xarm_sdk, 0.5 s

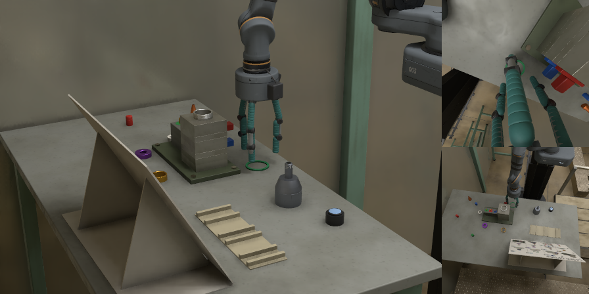R 443 -226 45, -1 0 -100, 96 -26 -1, 76. Camera 1237 1213 719, -40 -83 -38, -90 44 -2
arm.set_servo_cartesian([442.8, -226.3, 44.5, -179.6, 0.1, 74.8])
arm.set_gripper_position(501)

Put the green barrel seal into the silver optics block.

arm.set_servo_cartesian([442.2, -226.1, 35.6, -179.5, 0.1, 74.7])
